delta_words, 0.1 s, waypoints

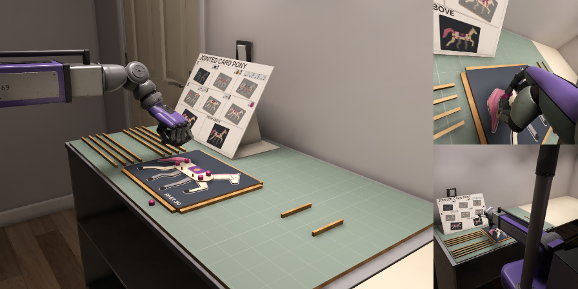R -119 392 1103, -1 100 0, 95 1 -32, 0, tips 18 36 104, 19 60 104, 7 33 70, -8 29 64, -17 31 57. Base. Camera 452, 0 33 94, 100 0 0

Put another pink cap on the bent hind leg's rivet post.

R right 20 down 12 near 81 ccw 5t500503498i501495497m500500500r500500499l501500501 B500501500
